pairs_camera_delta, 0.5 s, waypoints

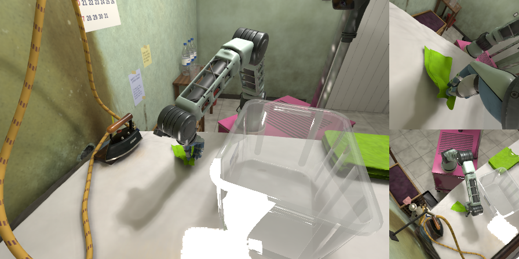R -16 95 696, 0 87 50, 40 -45 80, 0, tips 12 32 106, 18 43 106, 2 42 106, -11 38 102, -23 40 92. Camera 1327, -3 -82 -57

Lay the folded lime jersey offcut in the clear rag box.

position x=-2 y=-75 z=-15 rotation rx=-5.4 ry=-6.8 rz=-3.0 thumb thumb_x=+2 thumb_y=+21 thumb_z=-8 index index_x=-1 index_y=-10 index_z=-4 middle middle_x=+1 middle_y=-6 middle_z=-3 ring ring_x=+0 ring_y=+0 ring_z=+0 little little_x=+0 little_y=+1 little_z=+0
